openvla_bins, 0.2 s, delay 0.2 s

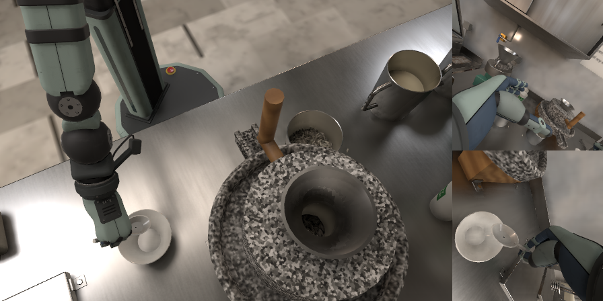R -204 154 622, -33 55 77, 53 78 -33, 0, tips 14 37 103, 15 45 106, 5 38 53, -8 28 53. L 283 -520 628, -48 84 -26, -88 -43 21, 81, tips 13 10 103, 18 -89 104, 3 -89 105, -11 -90 102. Camera 768, -1 -42 -91

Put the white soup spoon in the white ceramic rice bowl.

127 129 131 128 128 128 2 128 128 128 128 128 128 128 128 128 128 128 128 128 128 128 128 128 128 255 128 128 128 128 128 128 128 128 128 128 128 128
